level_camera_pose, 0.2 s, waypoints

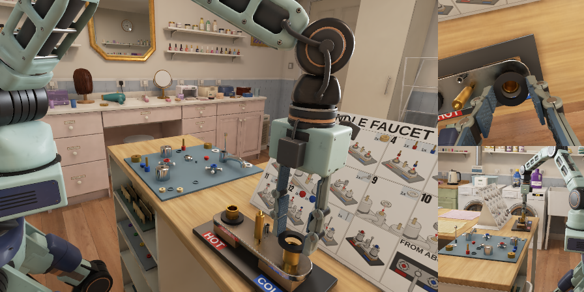R 134 257 346, 0 100 -1, 64 -1 -77, 46. Base. Camera 362, 1 31 95, 100 -3 0
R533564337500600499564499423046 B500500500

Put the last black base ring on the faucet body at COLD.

R533564337500600499564499423041
